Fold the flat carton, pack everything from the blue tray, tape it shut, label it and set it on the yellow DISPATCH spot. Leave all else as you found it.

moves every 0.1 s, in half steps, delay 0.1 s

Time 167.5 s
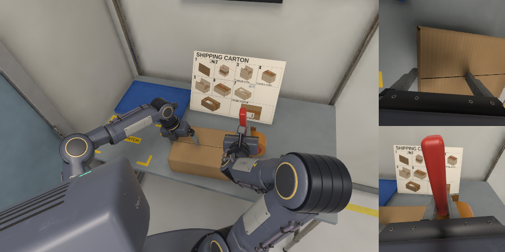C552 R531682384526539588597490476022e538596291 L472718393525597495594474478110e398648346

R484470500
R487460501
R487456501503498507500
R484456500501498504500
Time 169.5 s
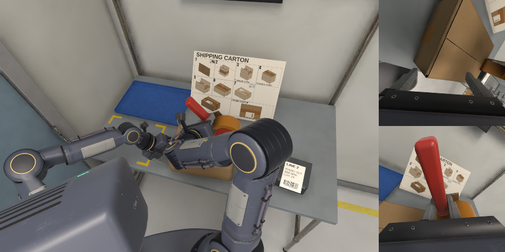C552 R499671391542532585582446480023e520597311 L462712375561579507577439520110e365642329

R420530519493500474500 L518508475481460449500
R409532521493500476500 L520508482481462449500
R399534523491498474500 L522508484479462446500
R392536525493498474500e395560551 L519508486481462449500
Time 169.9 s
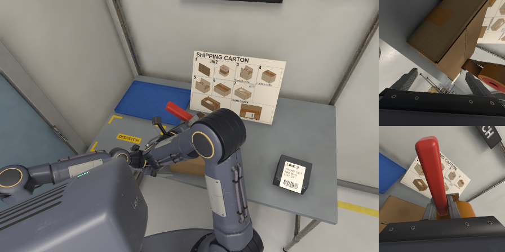C552 R482677395550527583567428483023e500603323 L465714368582553520538422549110e352654324

R390538527493500476500 L518508485481462449500
R388540527493500476500 L518510485480464451500
R383546528493498474500 L519520490486468454500
R383550528492498472500 L519530498492474461500
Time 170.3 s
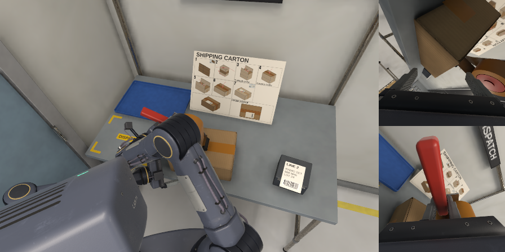C552 R458684401556519581548413488023e476617332 L469716366589524539491425566110e345680320

R392552527492498472500 L517538506498482473500
R398552525493498474500 L517540508502488482500
R405554522493496474500 L514526503502494490500
R413554524491496474500 L507520504497500497500
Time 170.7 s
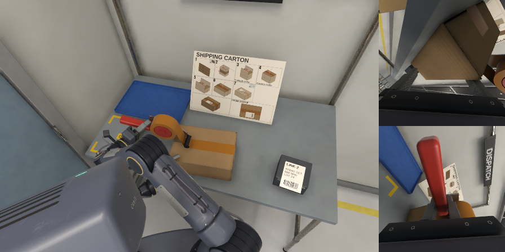C552 R434695407560509580522403494023e454641333 L472722366585504552464432564110e349713310

R427544523493498478500
R438528519495498485500
R449512516497498493500
R461500512
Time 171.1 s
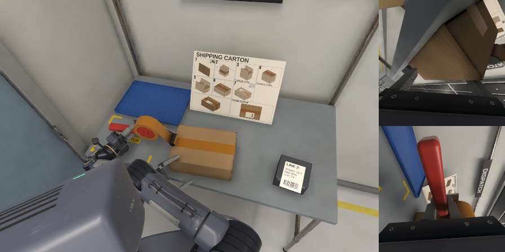C552 R417704411560501580501400500023e442668330 L472723367585500553462430561110e351719307

R480502506
R500512500
R515516499
R523512497
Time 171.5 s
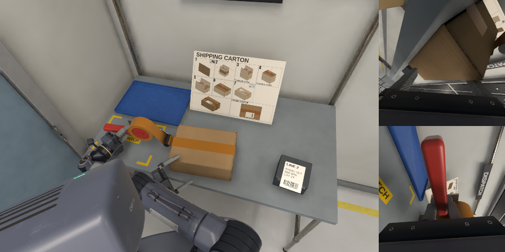C552 R412707412560501580502400500022e441680328 L472723367585500553462430561110e351719307

R521518496
R513528497
R509534496
R511528496500500500500
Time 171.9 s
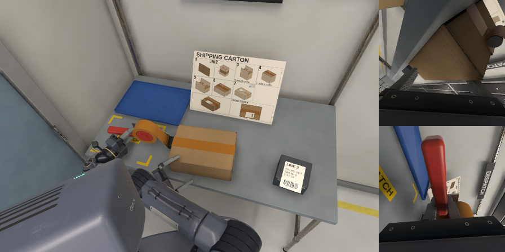C552 R415712412560501580503400500022e441678329 L472723367585500553462430561110e351719307

R515496497504500511500
R521460498507502526500e511424517
R525440497507502532500e522400523
R526440495507502532500
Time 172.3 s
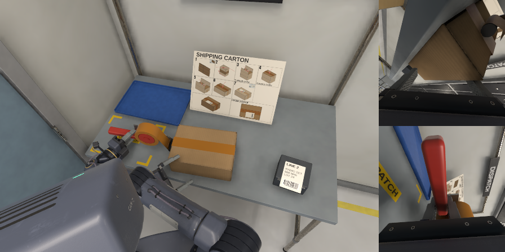C552 R416712411559505581514401497022e442672330 L472723367585500553462430561110e351719307

R528444492507502532500
R533448491509500533500
R537448492509500533500
R539452490507502532500
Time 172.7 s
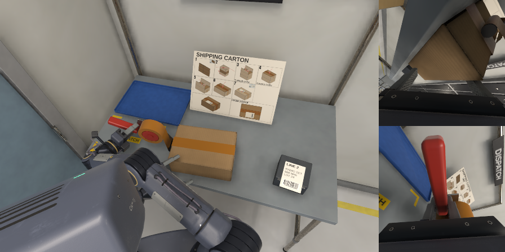C552 R422701410556516581540409490022e449651333 L472723367585500553462430561110e351719307

R543452489507502532500
R545456489509500533500
R548462488509500533500
R550464488507502532500
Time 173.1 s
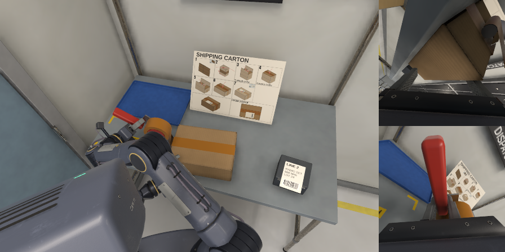C552 R430691408550525583563424485022e460633334 L472723367585500553462430561110e351719307

R550468486507502532500
R546470488508502530500e562452497
R517456496506500520500
R485440505502500509500
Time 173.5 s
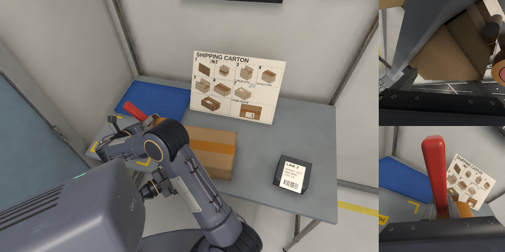C552 R440685405542533584582446480022e474619333 L472723367585500553462430561110e351719307

R476428505502500509500
R489426502503500507500 L506514499
R496422501503500507500 L506494499
R498430500503500507500 L499474496
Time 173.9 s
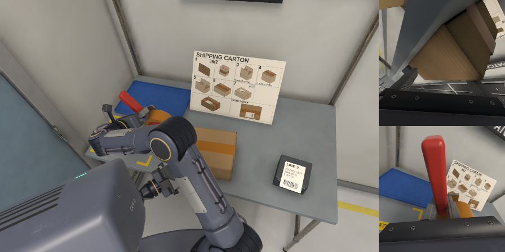C552 R437671407540535585585453479022e478615330 L472723367585500553462430561110e350718307

R500452498 L466466478
L427476457
L404488462
L396494479
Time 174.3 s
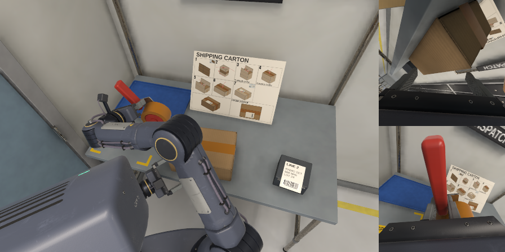C552 R436661407539535585587456479022e480612328 L465718363585503552463433564110e343710302

L395498493e485538362
L403498501e503538386
L438500503
L482500500
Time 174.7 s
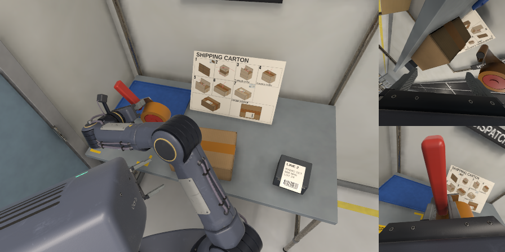C552 R436661407539535585587456479022e480612328 L442717361585503552463433565110e338716274

hold
hold
hold
hold
hold
